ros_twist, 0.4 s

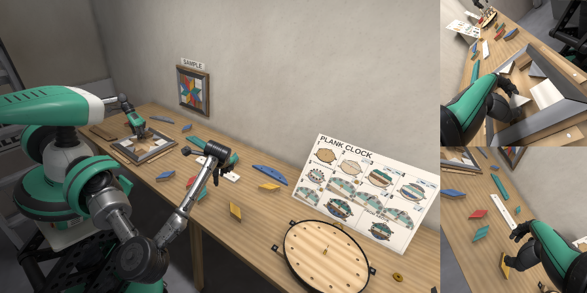R 395 -426 181, -1 0 -100, 87 49 -1, 40, tips 15 19 124, 24 74 126, 6 74 125, -10 41 66, -21 39 60. L 474 251 45, -1 1 -100, -1 100 1, 27, tips 15 -25 124, 24 -67 126, 6 -68 125, -10 -43 56, -22 -41 51. Base. Camera -97 -832 764, 64 52 -57, 64 -77 2

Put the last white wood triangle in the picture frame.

right_twist: {linear: {x: 0.000, y: 0.000, z: 0.000}, angular: {x: 0.00, y: 0.00, z: 0.00}}
right_gripper: {position: 0.039}
right_thumb: {thumb_x: 0.000, thumb_y: 0.000, thumb_z: 0.000}
right_index: {index_x: 0.000, index_y: 0.000, index_z: 0.000}
right_middle: {middle_x: 0.000, middle_y: 0.000, middle_z: 0.000}
right_ring: {ring_x: 0.000, ring_y: 0.000, ring_z: 0.000}
right_little: {little_x: 0.000, little_y: 0.000, little_z: 0.000}
left_twist: {linear: {x: 0.001, y: 0.001, z: -0.035}, angular: {x: 0.00, y: 0.00, z: 0.00}}
left_gripper: {position: 0.012}
left_thumb: {thumb_x: 0.003, thumb_y: -0.003, thumb_z: -0.002}
left_index: {index_x: -0.003, index_y: 0.001, index_z: -0.002}
left_middle: {middle_x: 0.000, middle_y: -0.004, middle_z: 0.001}
left_ring: {ring_x: 0.000, ring_y: 0.000, ring_z: 0.000}
left_little: {little_x: -0.002, little_y: -0.005, little_z: -0.002}
cmd_vel: {linear: {x: 0.000, y: 0.000}, angular: {z: 0.000}}
